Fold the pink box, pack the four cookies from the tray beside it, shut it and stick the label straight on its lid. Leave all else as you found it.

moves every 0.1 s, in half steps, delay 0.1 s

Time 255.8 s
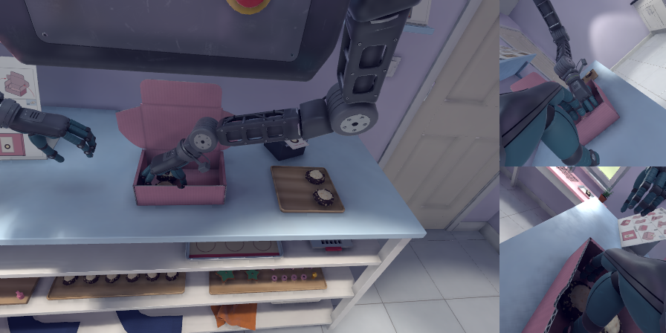C540 R456642393495599510401497486074t515502625i523589625m506592625r490540565e566564390 L405616384529594518405531490062t515492625i521414626m504414625r487414622e378545296

R518400513500506500500t500499500i500503500m500501500r500500501
R546400515500516500500
R584422517501532498500t500488499i501508499
R615456518501548496500
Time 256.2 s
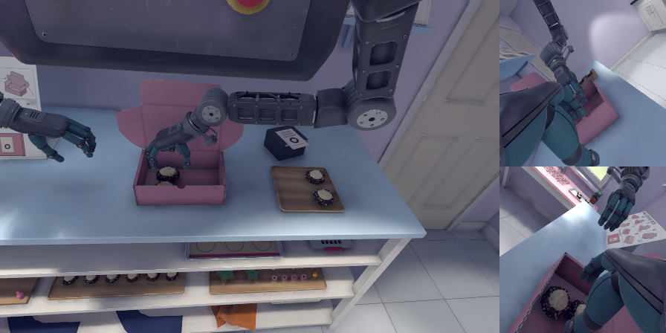C540 R464623397496599510400497497075t515502625i524592625m506593625r490540566e579559388 L404616384529594518405531490062t515492625i521414626m504414625r487414622e378545296

R635484517501558496500t500497499i500502500m500502500
R644496516503562497500t500498500i500501500
R644498516504564495500t500498500i500502500m500502500
R642498515504564495500i500501500e578428425
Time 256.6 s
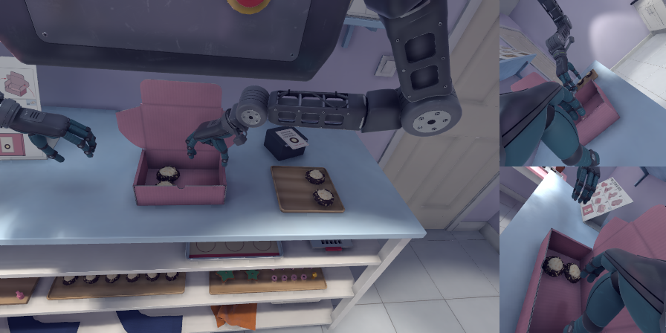C540 R492620400503599511407499538081t515499624i524594625m506594625r490540566e599548370 L405616384529594518405531490062t515492625i521414626m504414625r487414622e378545296

R638502514503566497500t500499500i500501500m500502500e564428437
R632508511503566497500i500501500m500501500e552434443
R625514504504568495500t500499500m500501500e535446447
R617518501504568495500
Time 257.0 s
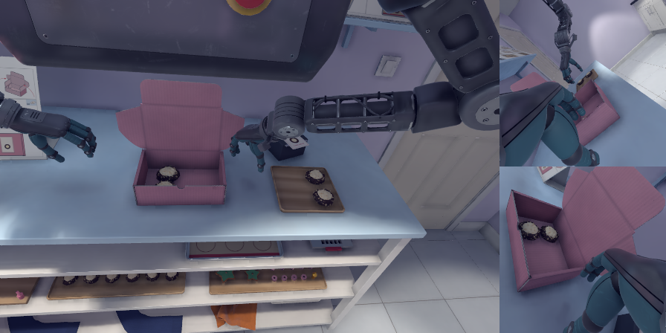C540 R519621403510599509434500575083t515498624i524596625m506596625r490540566e610534359 L405616384529594518405531490062t515492625i521414626m504414625r487414622e378545296

R611520499504568495500t500499500i500501500m500501500
R610524499504568495500
R608526498504568495500m500501500
R606526497504568495500
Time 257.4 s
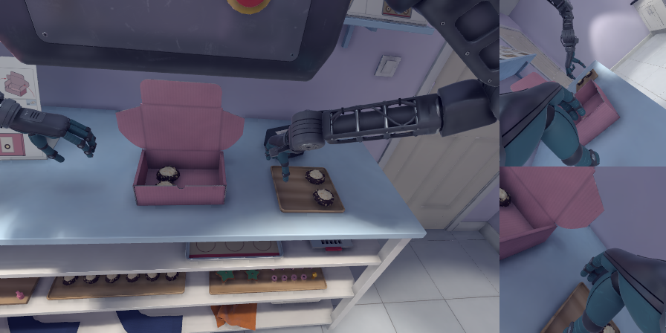C540 R540625403516599505475499597085t515497624i524597625m506597625r490540566e612529351 L405616384529594518405531490062t515492625i521414626m504414625r487414622e378545296

R607526495502568494500t500499500i500501500m500501500
R607524495501568496500e497496475
R608526496501568496500m500501500e496498477
R608526498504568495500e493504478
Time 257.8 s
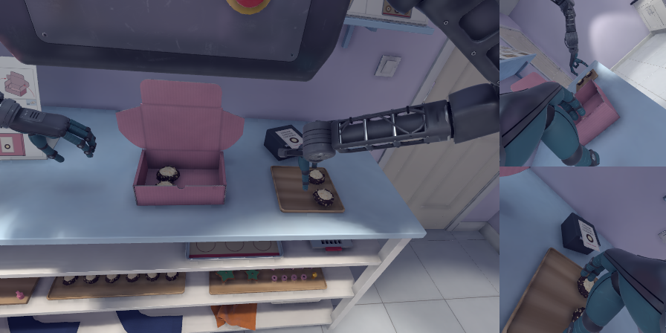C540 R562630402519598497521498598087t515496624i524598625m506598625r490540566e612527345 L405616384529594518405531490062t515492625i521414626m504414625r487414622e378545296

R584520498502554494500e491508479
R546510498501528496500
hold
hold
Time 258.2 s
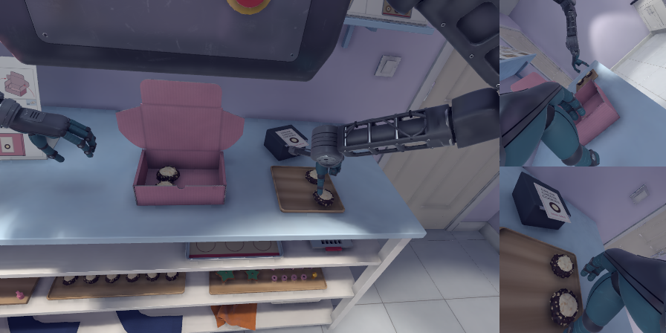C540 R573633401520598494544497590087t515496624i524598625m506598625r490540566e611528343 L405616384529594518405531490062t515492625i521414626m504414625r487414622e378545296

R498500499500500500500
R500506500
R508528501
R516552502t500501500i500499500m500499500
R517564500
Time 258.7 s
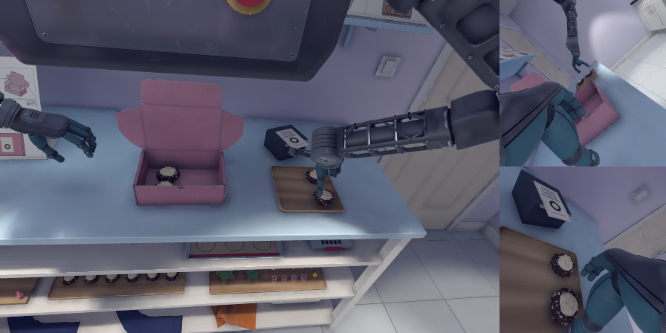C540 R574636402520598494544497590087t515496624i524598625m506598625r490540566e609531342 L405616384529594518405531490062t515492625i521414626m504414625r487414622e378545296

R515560501t500502500i500499500
R509548499t500506501i500497501m500497500r500500499
R507536498t500505500i500495500m500495500r500501500
R503524499t500504500i500497500m500498500r500501500
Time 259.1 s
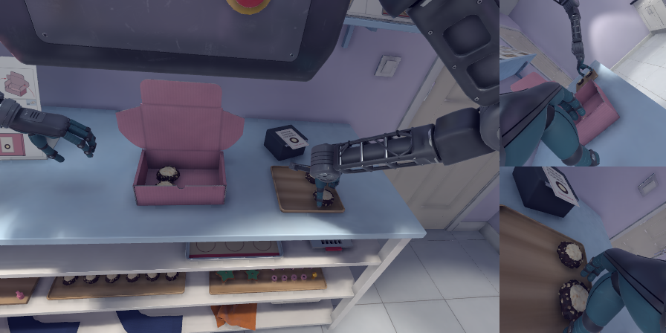C540 R576647402520598494544497590081t515499625i524596626m506596625r490540566e605537341 L405616384529594518405531490062t515492625i521414626m504414625r487414622e378545296

R502516501t500509500i500495500m500496500r500500498
Rt500502500i500499500r500499500
Rt501500500m500499500
hold
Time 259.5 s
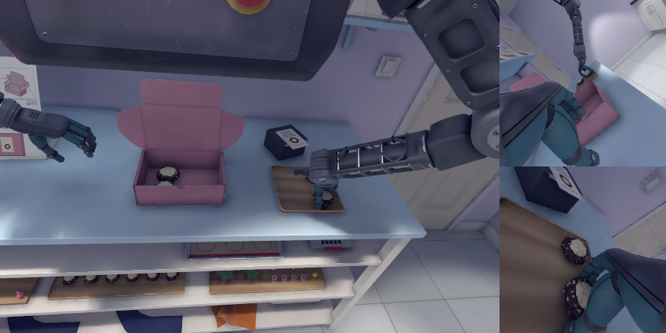C540 R576650402520598494544497590074t514502624i524592626m506591625r490540565e604538341 L405616384529594518405531490062t515492625i521414626m504414625r487414622e378545296

Rt501506500i500495500m500494500
Rt501513500i500489500m500488500
Ri500489500m500488500
Rt501513500i500495500m500495500
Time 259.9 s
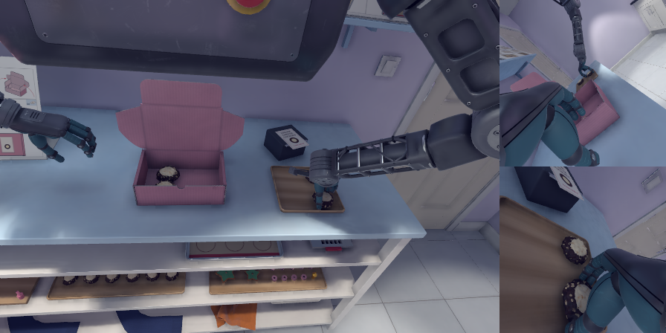C540 R576650402520598493544497590064t514505624i524584626m506584625r490540566e604538341 L405616384529594518405531490062t515492625i521414626m504414625r487414622e378545296

Rt501504501i500499500m500499500
Rt501511500i499497500m500496499r500501498
Rt502518499i499493499m500492498r500500497
Rt502520499i499492499m500491498r500500497
Rt502520499i500492500m500491499r500500497
Rt502521499i500492500m500491499r500500497
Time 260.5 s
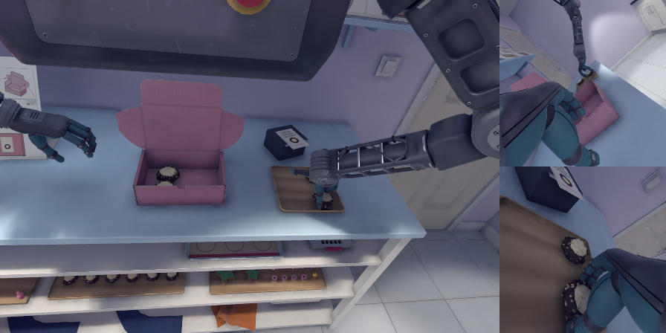C540 R576650402520598493544497590062t514506624i524583625m506583625r490540563e604538341 L405616384529594518405531490062t515492625i521414626m504414625r487414622e378545296

hold
Rr500501497
hold
hold
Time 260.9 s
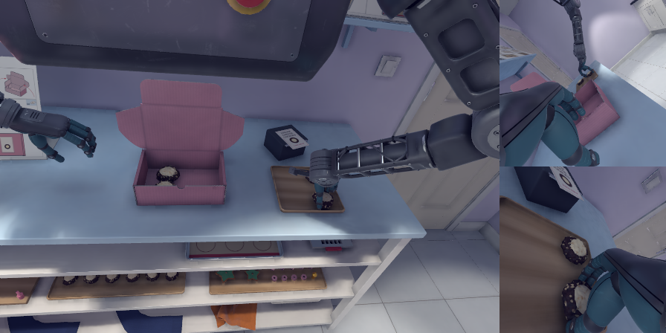C540 R576650402520598493544497590062t514506624i524583626m507583625r490541559e604538341 L405616384529594518405531490062t515492625i521414626m504414625r487414622e378545296

R500488500r500501498e509490505
R498468499
R489438502500492500500
R472420500500482500500i499491499m499490498r500501499
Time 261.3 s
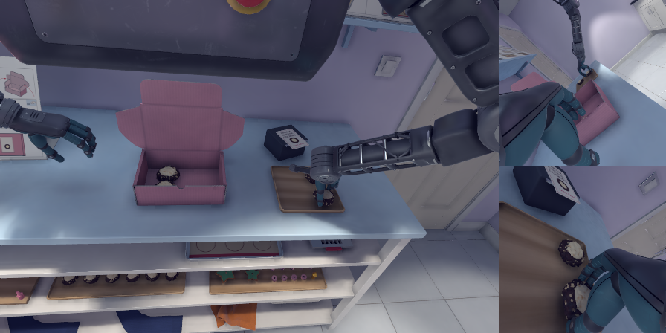C540 R575644402520598494543497590062t514507624i524583626m507583625r490542557e607533342 L405616384529594518405531490062t515492625i521414626m504414625r487414622e378545296

R442430500501462498500
R413454497500444500500e518478526
R396472497498434499500e510494530
R397474500500430500500
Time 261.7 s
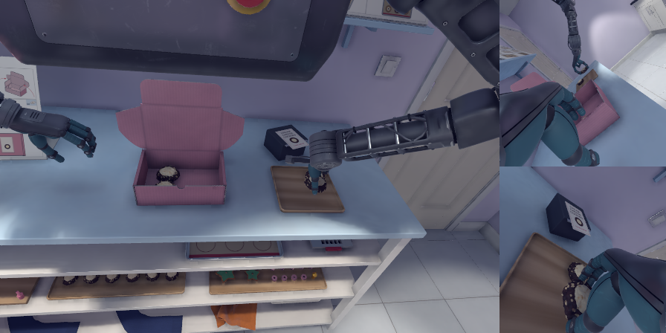C540 R560633402521598501510497599062t515507624i524583625m506583625r490543556e612527346 L405616384529594518405531490062t515492625i521414626m504414625r487414622e378545296

R397476500500430500500
R396476497500432500500
R397476500499432502500
R398476498499432502500
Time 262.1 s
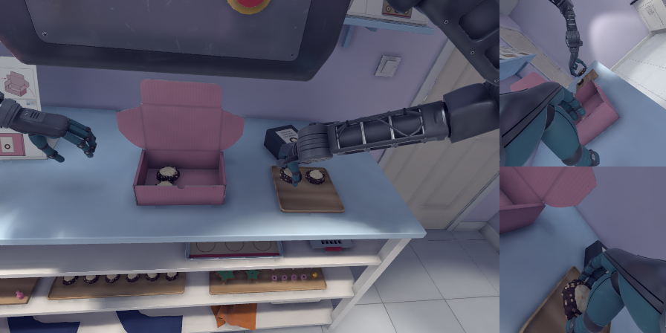C540 R540628402518598511463497593062t515507624i524583625m506583625r490543556e612529351 L404616384529594518405531490062t515492625i521414626m504414625r487414622e378545296

R399476501500432500500
R397476502498432499500
R393478505497432501500
R394482509499432502500
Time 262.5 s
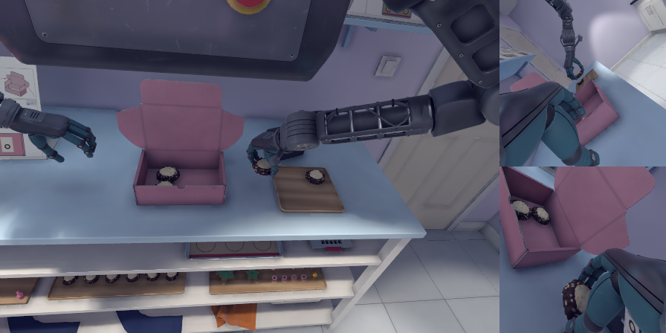C540 R519623402512598518424497565062t515507624i524583625m506583625r490543556e610533359 L405616384529594518405531490062t515492625i521414626m504414625r487414622e378545296

R388486513499432502500
R385492521497432501500
R380500530497434501500
R380508534497436501500t500519498m500490498
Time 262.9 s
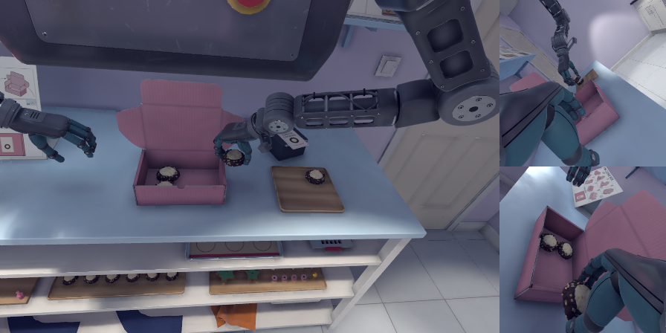C540 R496621406502598521403497524062t515507624i524583625m506583625r490543556e602543375 L405616384529594518405531490062t515492625i521414626m504414625r487414622e378545296

R396532533497446501500e423540612
R418556531497458501500
R451580522497476501500
R475588514
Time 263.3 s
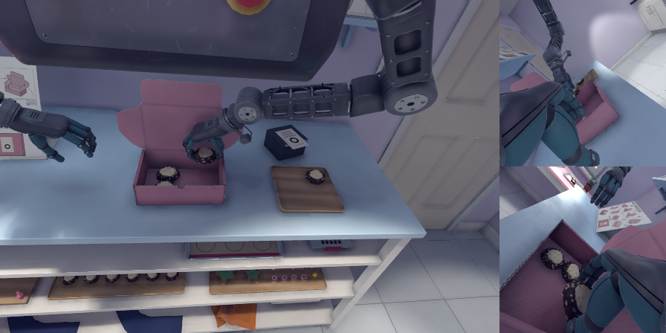C540 R478631411495598520400497493061t514507624i524583625m506583625r490543556e587551393 L404616384529594518405531490062t515492625i521414626m504414625r487414622e378545296

R493580508
R498562506500500500500
R499542504
R500534500
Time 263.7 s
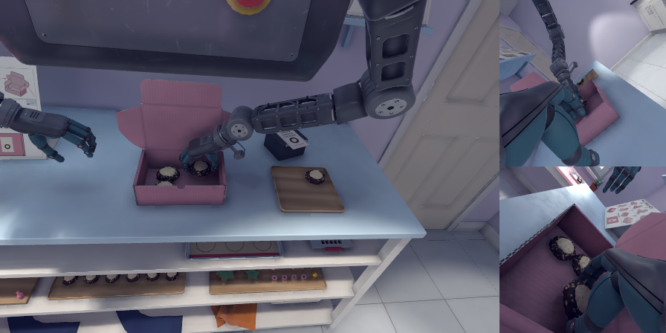C540 R478645413495598520400497493062t514507624i524583625m506583625r490543556e582555393 L405616384529594518405531490062t515492625i521414626m504414625r487414622e378545296

R501528498
R500528500
R500518500
hold
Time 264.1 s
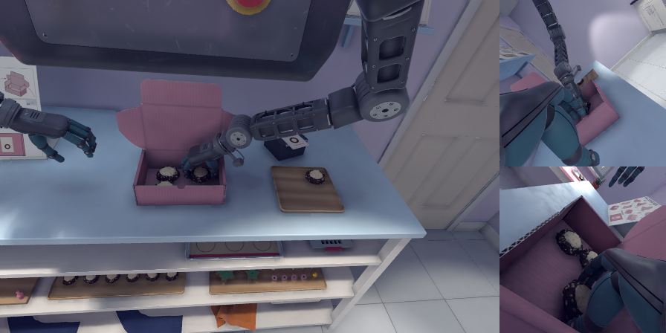C540 R477650412495598520400496493062t514506624i524583625m506583625r490543556e579556393 L405616384529594518405531490062t515492625i521414626m504414625r487414622e378545296

R502502501
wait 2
Rt501511500i499495500m500495499
Rt500501500i500499500m500499500
Rt500498500i500502500m500502500
Rt500496500i500504500m500504500
Rt500494500i500509500m500509500r500499502
Rt501495500i500510500m500509500r500499505
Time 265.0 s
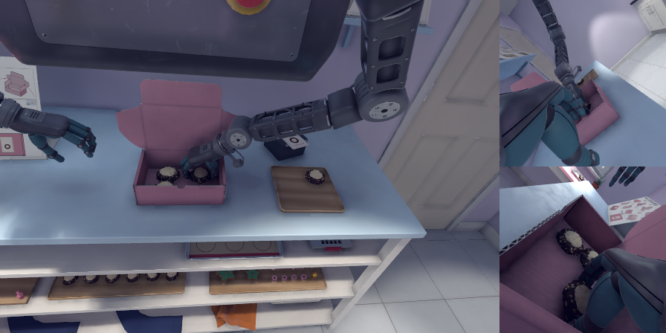C540 R477650412495598520400496493068t514503624i524585625m506586625r490543556e579556393 L405616384529594518405531490062t515492625i521414626m504414625r487414622e378545296

Rt501499500i500510500m500505500r500499505
Rr500499506
R501486498t501502500i500499500r500499505
R500458496t501503501r500499504
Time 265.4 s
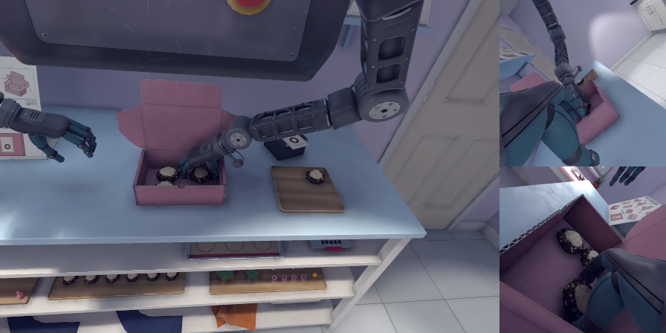C540 R478650412495598520400497493080t514500624i524596625m506593625r490541563e580556393 L405616384529594518405531490062t515492625i521414626m504414625r487414622e378545296

R502426490t501502501i500497500
R506404483t500501500
R520398475500508500500t500499500
R545402472499526502500
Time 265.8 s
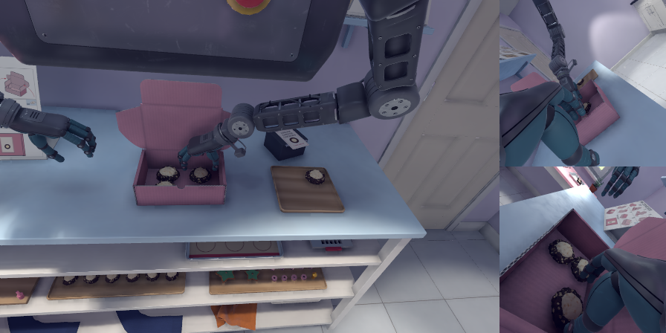C540 R478634410495598520400496493076t515502625i524593625m506593625r490540566e588551391 L405616384529594518405531490062t515492625i521414626m504414625r487414622e378545296

R570424473499544502500t500498500i500502500m500501500
R586458477499558504500
R591484485499566504500t500498500i500502500m500502500
R597496487499570504500e546462400
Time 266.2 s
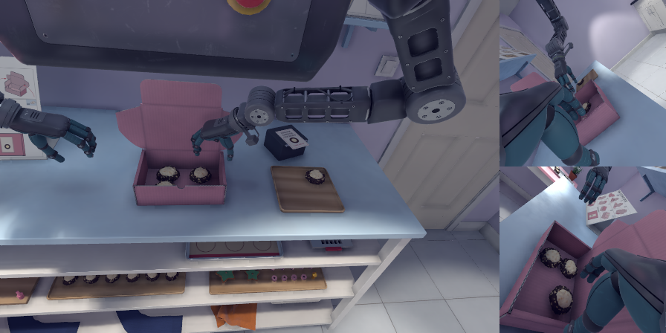C540 R492621405500598520403495525079t515500624i524594625m506594625r490540566e601545372 L405616384529594518405531490062t515492625i521414626m504414625r487414622e378545296

R600500495499570502500t500498500i500501500m500502500e538460412
R602504502499570502500i500501500
R603508509499570504500t500499500i500502500m500502500
R606512519499570504500i500501500m500501500
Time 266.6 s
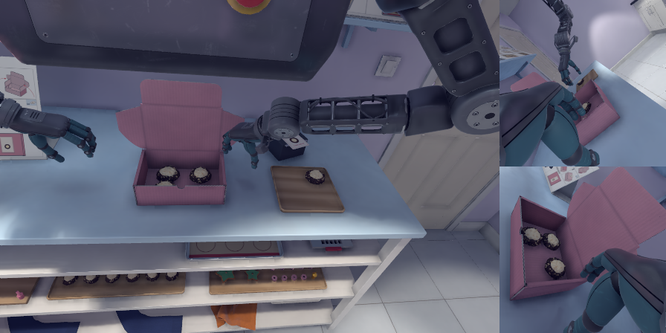C540 R512621405507598516426494567082t515498624i524595625m506595625r490540566e608536356 L405616384529594518405531490062t515492625i521414626m504414625r487414622e378545296

R611518529499570502500t500499500i500501500m500501500
R613524536499570502500
R615526541499570502500t500499500i500501500m500501500e503488475
R618526544499572504500
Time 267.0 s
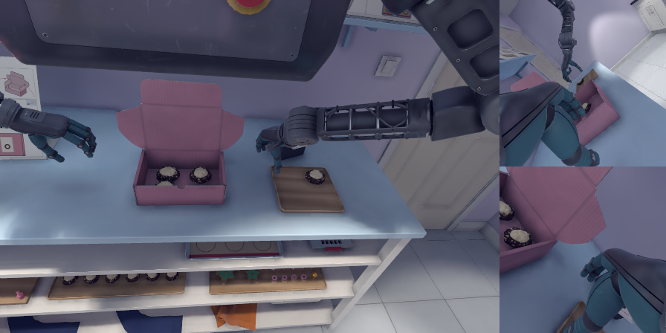C540 R534624411511599511466494594085t515497624i524597625m506597625r490540566e610532349 L405616384529594518405531490062t515492625i521414626m504414625r487414622e378545296

R620526545497572503500m500501500
R616526544497570503500
R616526544497570501500t500499500i500501500m500501500
R616526544499570502500e484522492
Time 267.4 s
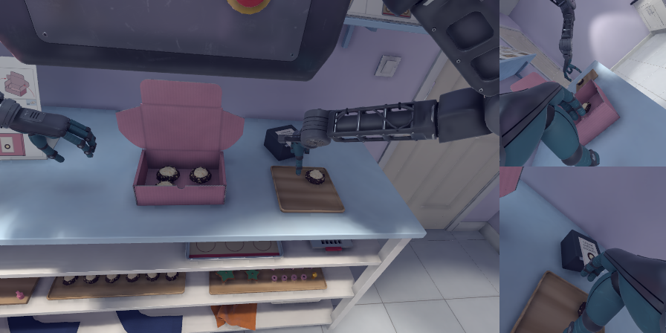C540 R558629420511599503515496599086t515496624i524597625m506597625r490540566e608533345 L405616384529594518405531490062t515492625i521414626m504414625r487414622e378545296

R595520536499558502500e487520500
R552510520500532500500
R516504504
hold
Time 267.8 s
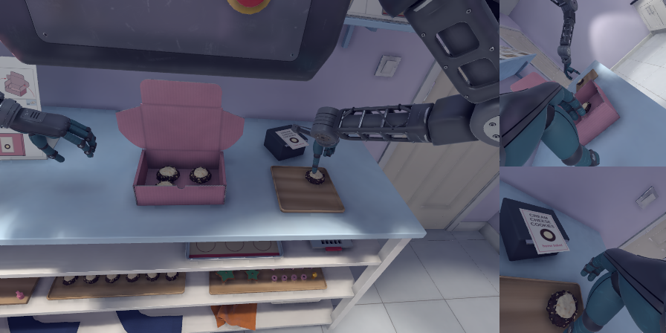C540 R573633425511599498546497589088t515495624i524598625m506598625r490540566e607536345 L405616384529594518405531490062t515492625i521414626m504414625r487414622e378545296

hold
R499528502
R499556502t500501500m500499500
R500568500t500506501i500497501m500497500
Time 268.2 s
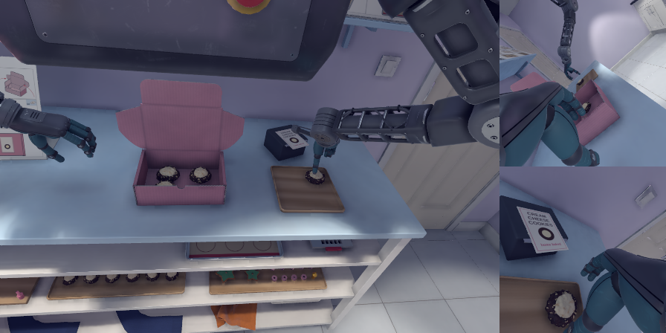C540 R573636426511599498545496589088t515495624i524598625m506598625r490540566e604539345 L405616384529594518405531490062t515492625i521414626m504414625r487414622e378545296

R502560501t500504500i500496500
R503548499t500504500i500497500
R502536501i500498499m500496500
R501524498i500501500m500498500
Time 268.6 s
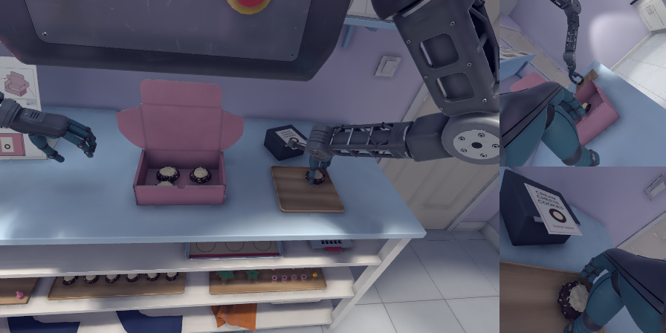C540 R573648426511599498545496589079t515500625i524595626m506595625r490540566e599545345 L405616384529594518405531490062t515492625i521414626m504414625r487414622e378545296

R502514501t500507501i500496501m500495500r500500499
R500508500t500502500i500498500m500499500r500500501
Rt501509500i500494500m500496500r500500499
R501504498500500500500t501517500i500493500m500494499r500500497
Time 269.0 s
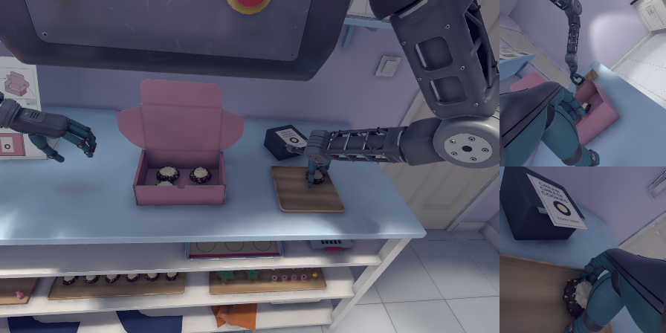C540 R574650426511599498545497589076t514500625i524592626m506591625r490540566e598546345 L405616384529594518405531490062t515492625i521414626m504414625r487414622e378545296

Rt501515501m500494500r500500497
Rt502518500i500493500m500492500r500500497
Rt502517499i499493500m500493500r500500497
Rt502517498m500493499
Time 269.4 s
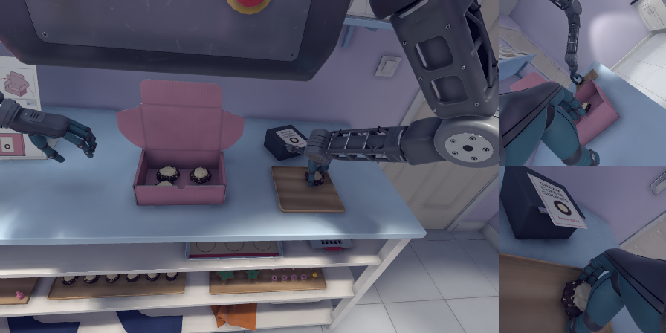C540 R573650425510599497545498589062t514508625i524584626m506585625r490540562e598546345 L405616384529594518405531490062t515492625i521414626m504414625r487414622e378545296

Rt502518498i499493499m500492499r500500497
Rt502518498i500492499m500491499r500501497
Rt502519498m500490499
Ri500492499r500501498
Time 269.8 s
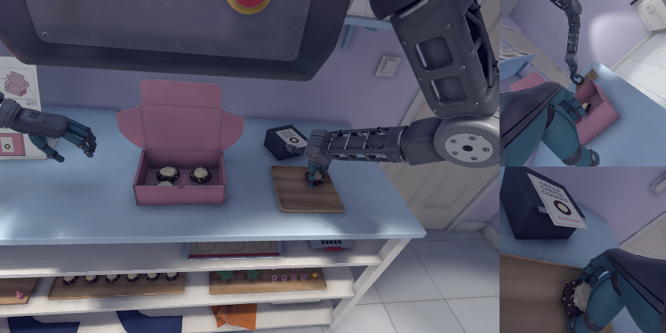C540 R574650426511599498545497589060t514508624i524583625m506584625r490541558e598546345 L405616384529594518405531490062t515492625i521414626m504414625r487414622e378545296

Rr500501498
hold
R502494501e507494503
R500478500e514486503
R494450500502496501500e526470499
R481424495500486500500e539450498
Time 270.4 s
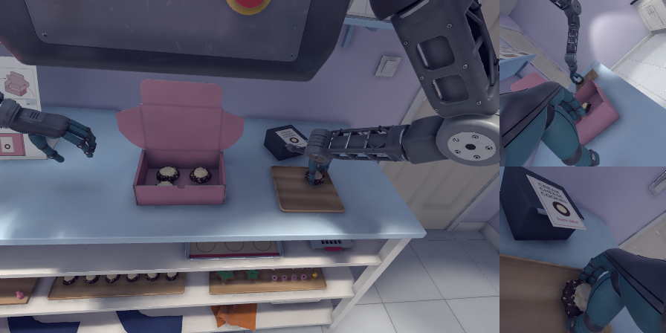C540 R574647426511599498545497589060t514509624i524583625m506584625r490542556e601543345 L405616384529594518405531490062t515492625i521414626m504414625r487414622e378545296

R457424484500468500500e545442504
R429444473501448498500e539448510
R408466465500436500500e530460518
R402474465500432500500
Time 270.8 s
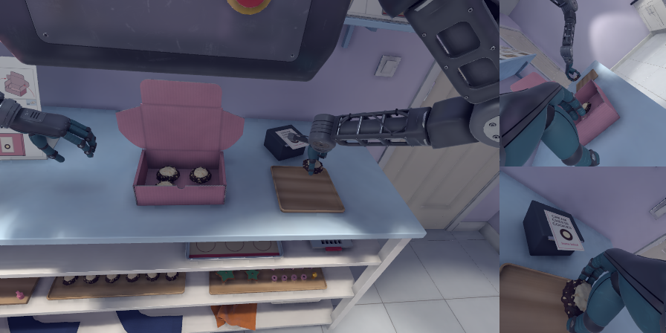C540 R563634422511599501520496598060t514509624i524583625m506584625r490542556e609533347 L405616384529594518405531490062t515492625i521414626m504414625r487414622e378545296

R404476466500430500500
R403476463498430499500
R403476463498430499500
R404476466499430502500
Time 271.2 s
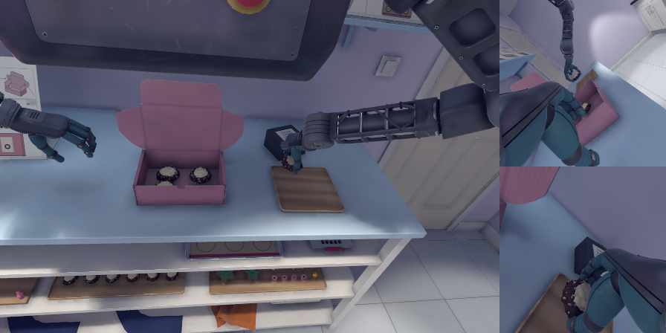C540 R544629415510599506473497596060t514509624i524583625m506584625r490542556e612529353 L405616384529594518405531490062t515492625i521414626m504414625r487414622e378545296

R404478466499430502500
R404476466499432502500t500519498i499492500r500501500
R401478467498432499500
R401480467498430499500
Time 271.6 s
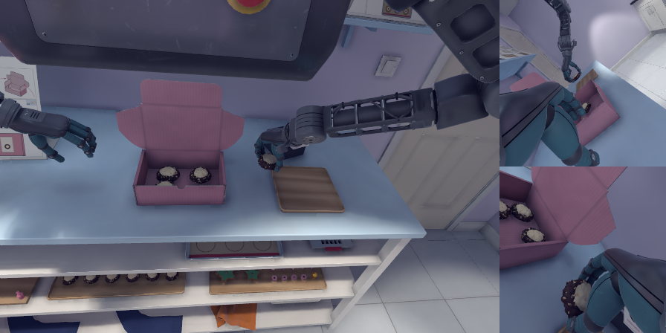C540 R524624408505599510431496572060t514509624i524584625m506584625r490543556e612530361 L405616384529594518405531490062t515492625i521414626m504414625r487414622e378545296

R396484469497430501500
R394488471499430502500
R388496475499430502500
R383504477497430501500
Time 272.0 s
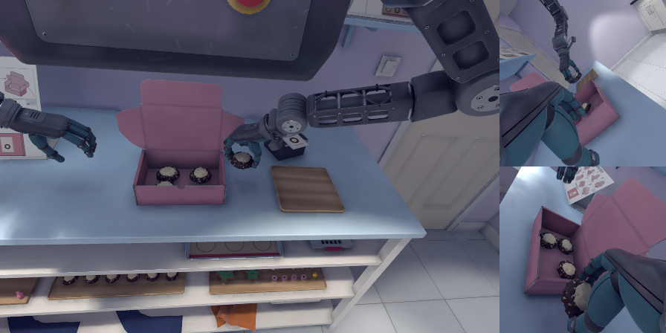C540 R503621401500599512405496531060t514509624i524584625m506584625r490543556e606538375 L405616384529594518405531490062t515492625i521414626m504414625r487414622e378545296

R387520481498436499500
R403546480498446499500
R432572481498464499500
R465588485497482501500
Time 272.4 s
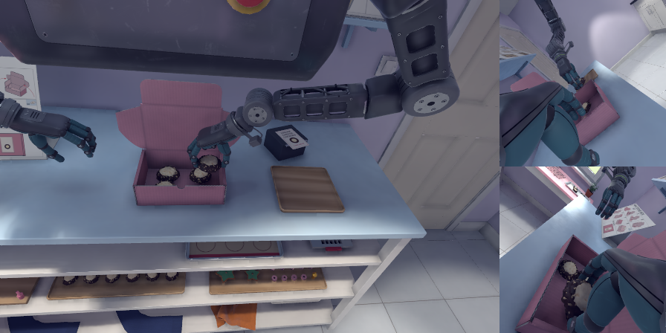C540 R482627396496599511401497490060t514509624i524584625m506584625r490543556e591550389 L405616384529594518405531490062t515492625i521414626m504414625r487414622e378545296

R490586488
R498570493
R499550497
R500538500
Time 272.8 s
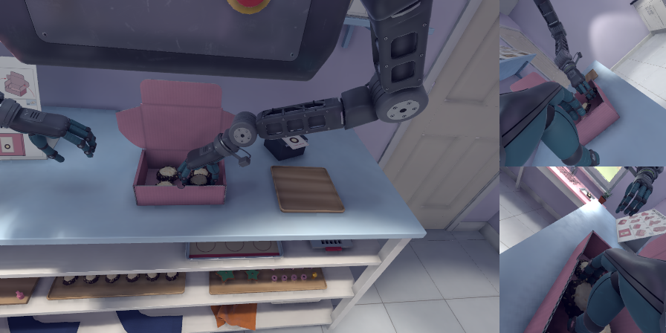C540 R479643394495599510401496486060t514509624i524584625m506584625r490543556e585554389 L405616384529594518405531490062t515492625i521414626m504414625r487414622e378545296

R501532498
R500528500
R500522500
hold
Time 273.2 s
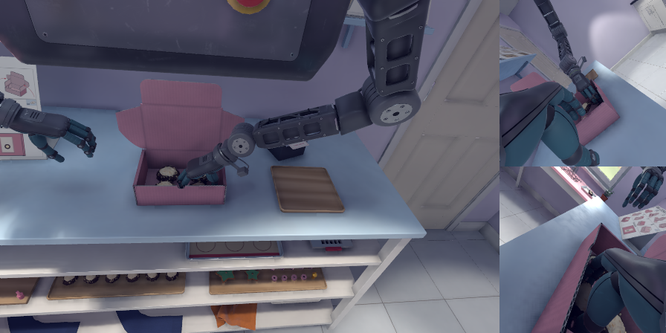C540 R479649394495599509401496486060t514509624i524584625m506584625r490543556e582556389 L405616384529594518405531490062t515492625i521414626m504414625r487414622e378545296

R502504501
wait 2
Rt500510500i500496500m500495499
Rt500499500i500499500m500499500
Rt500498500i500502500m500502500
Rt500496500i500504500m500504500
Rt501491500i500510500m500510500r500499502
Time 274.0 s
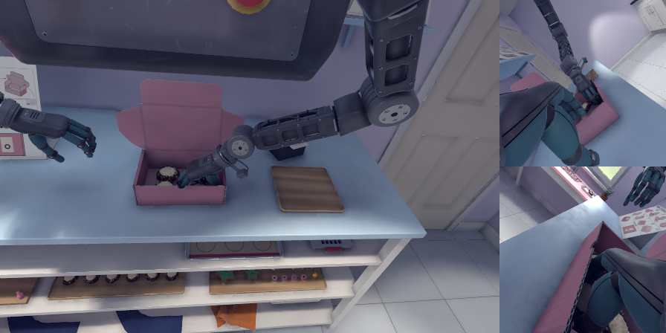C540 R479650394495599510401496486063t514507624i524585626m506586625r490543556e582556389 L405616384529594518405531490062t515492625i521414626m504414625r487414622e378545296

Rt501490500i500509500m500510500r500498506
Rt502489500m500505500r500497507
Ri500501500r500498506
R501500509503500499500t502494500r500499504 L500506523501492492500t500497500i500501500m500501500r500502500
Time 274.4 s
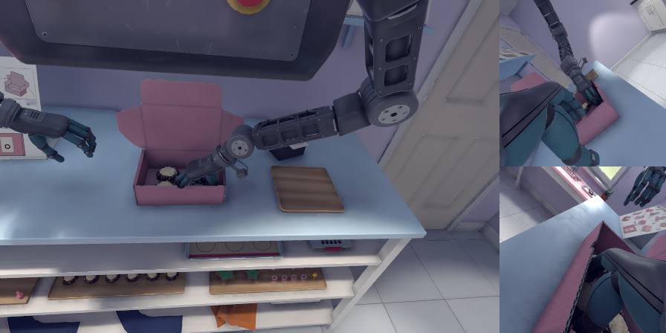C540 R479650394495599510401496486081t514498624i524594626m506595625r490540562e582556389 L405616384529594518405531490062t515492625i521414626m504414625r487414622e378545296

R498496523505500498500t502497500r500500503 L501516566500478477500t500491500i500504500m500503500e522550545
R497490537510502497500t501500500i500501500 L502524603500468466500t500495500i500502500m500501500r500503500e533570570
R495486543510502497500t500504500 L503526617500464461500t501486498i500508499m500505499e538572581
R494496532508500497500t499504500e492498514 L500528613501464462500t500499500i500502500m500501500r500503500e541562584
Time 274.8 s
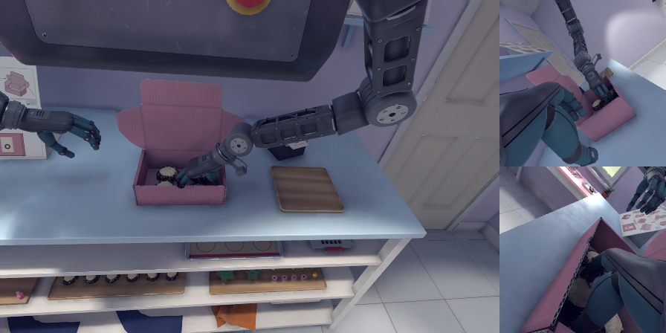C540 R479649400497599514401499486084t516495624i524594626m506595625r490540566e582556389 L405619398541588523415546476054t515486625i521417625m504416625r487416622e383557308

R496508522 L501528611501462462500t500494499i500505500m500504500e544556587
R500518511503500499500 L503522589501470470500t499507501i500498501m500501501
R499522502 L504512546499484485500i500499500
R501522498i499500500
